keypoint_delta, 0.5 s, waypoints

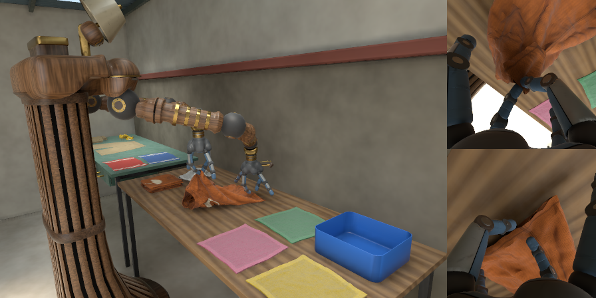R 147 604 1614, 4 100 2, -78 4 -62, 37, tips 0 -28 179, 146 0 157, 0 28 179, -145 0 158. L -134 438 1458, 0 100 0, 79 0 61, 0, tips 0 10 176, 116 0 177, 0 -10 175, -115 0 177. Base. Camera 649, -1 22 98, 100 4 0

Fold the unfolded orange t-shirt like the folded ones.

R494525494506495506516501513t500503499i500500500m500496499r500500501 L500500500497500497504500503t500485490i500500500m500522484r499500500
